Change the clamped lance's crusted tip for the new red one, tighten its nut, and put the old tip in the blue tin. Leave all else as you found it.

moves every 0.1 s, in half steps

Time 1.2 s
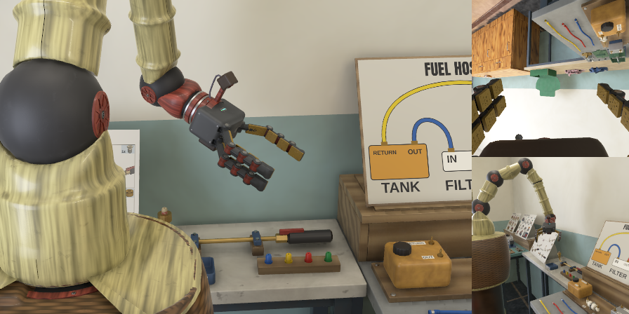C522 R519623541580542456545506589132e457499528

R500498498500500500460
R494498503505500506460
R485500509513500513460
R475500516520502520500
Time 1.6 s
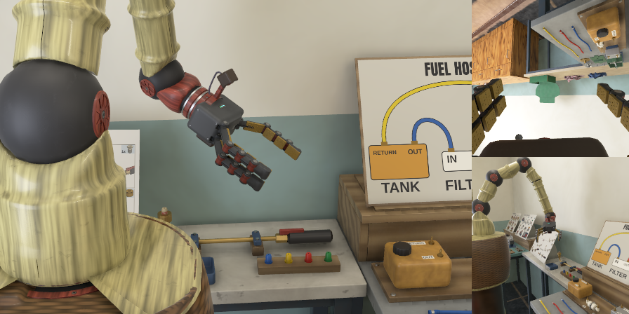C522 R517624543577549459545503589130e456496526

R470502523527504528500
R466502527531504533460
R466504527531504533460
R468504529529506534460
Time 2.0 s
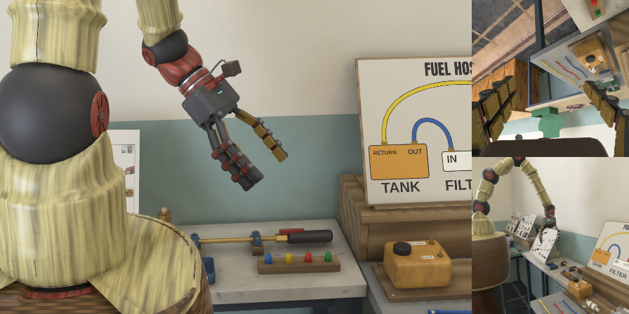C522 R510625549562573471548494587098e457486517

R467504531529506536460
R466506529529506536462
R468506527527506536500
R468504527527506536500
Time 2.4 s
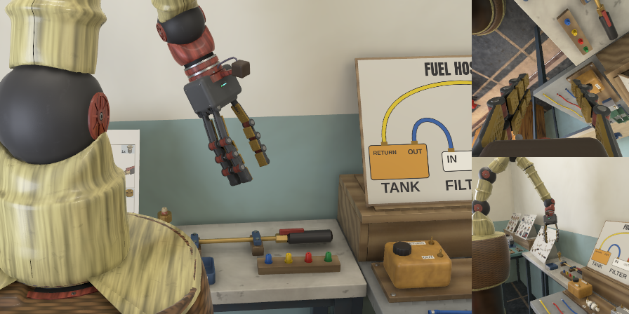C522 R503627556540591486554489583061e459479508

R468506527527506536500
R468508527527506538500
R468508527527508538500
R470508525525508536500
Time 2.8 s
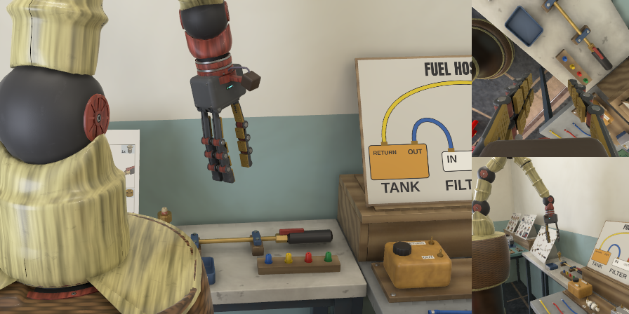C522 R495629562514599504562488578055e464476503

R472508525523506536500
R472510525523506534500
R472510525523506534500
R472510523523506536500
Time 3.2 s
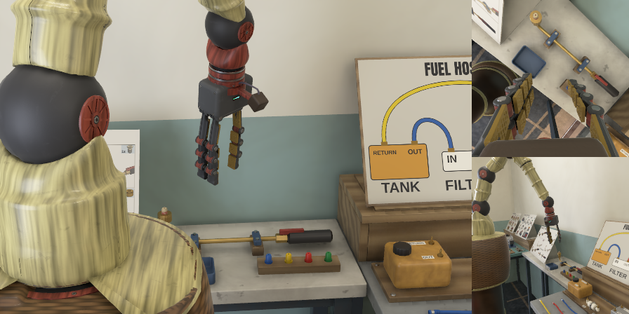C522 R490632568493598518567491573055e470477502

R470510525524506538500
R470510525521506536500
R474508522519506532500
R480506518514504525500
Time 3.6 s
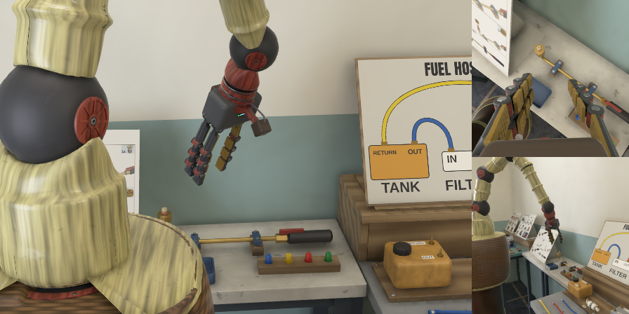C522 R484635574469589534573499569055e477483503

hold
R494498499504500504500
hold
hold
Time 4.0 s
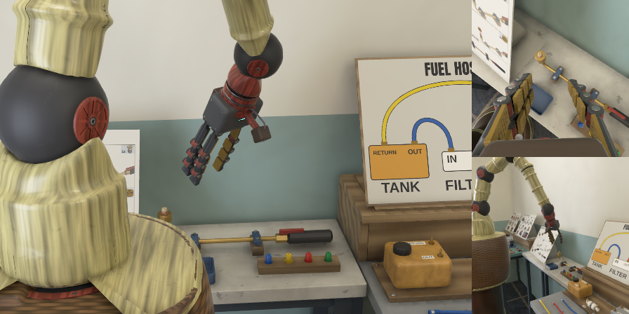C522 R483635574466587536573500569055e478485503

R497502514498494496487
R495508533495486490500
R487520553488474483500e481526554
R476530564484464477500
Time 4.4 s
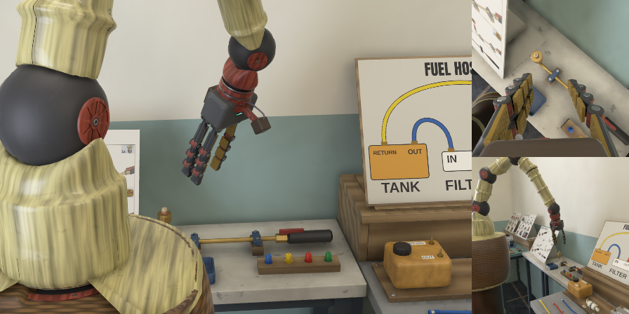C522 R482639583469592526562499579055e477488509

R455538562484462477500
R436544548486466479500
R425544517493478487500
R425536491
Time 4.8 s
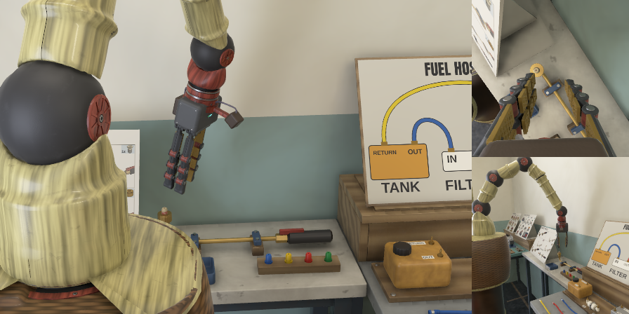C522 R468649592477597511544501590042e468496524

R440524477
R460512478
R481506486500500502500
hold
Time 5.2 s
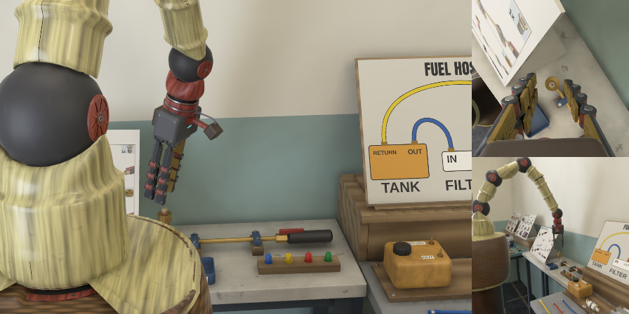C522 R460652588477597512544500590042e463497525

R500498500
hold
hold
hold
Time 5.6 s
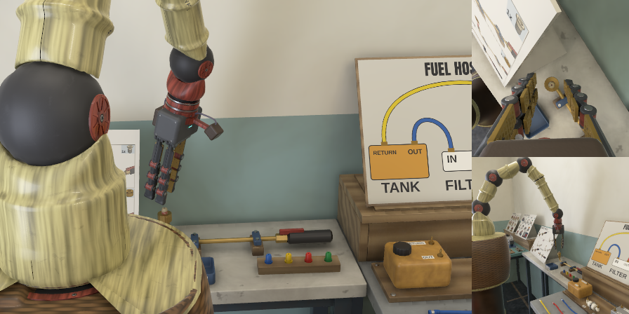C522 R460652589476597511544500590042e463497525

R500494496
R500494496
R500494496
hold
hold
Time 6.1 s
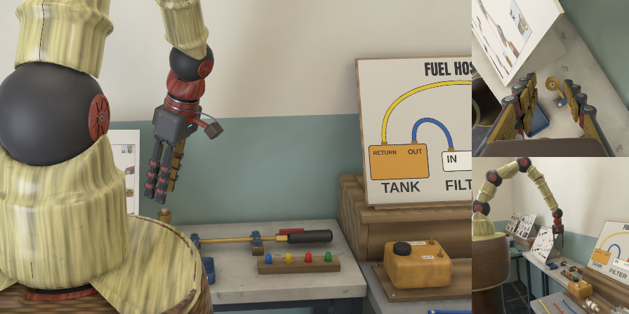C522 R460652588476596511544500590042e463497525

R500500498
R502514498
R504532498
R504542498
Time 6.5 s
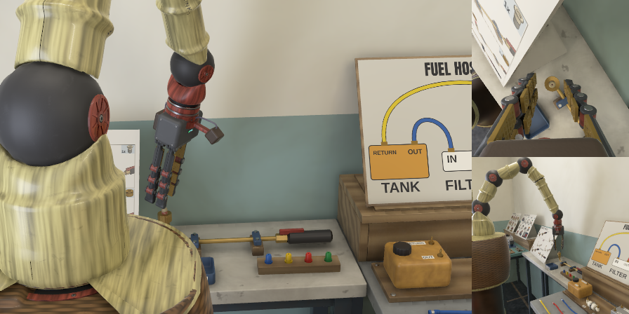C522 R461655589476596511544500590042e464500527

R504544498
R502538498
R500530496
R500514496
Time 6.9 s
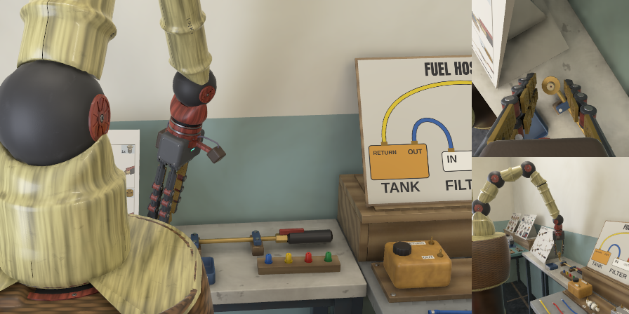C522 R461664589476596511543500590042e465506531

R500502498
hold
R500498498500500498460
R500498498500500498460
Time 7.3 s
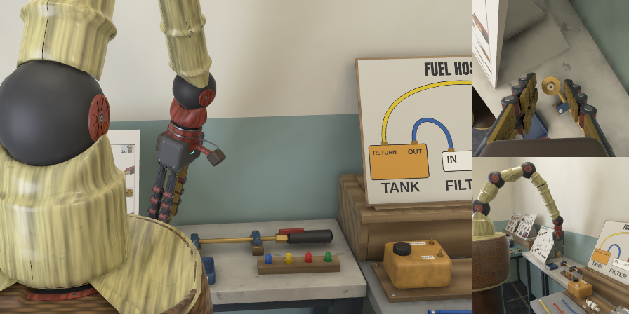C522 R461665589477597511544500590042e465507531

R498498498500500500460
hold
R500496498502500500464
hold
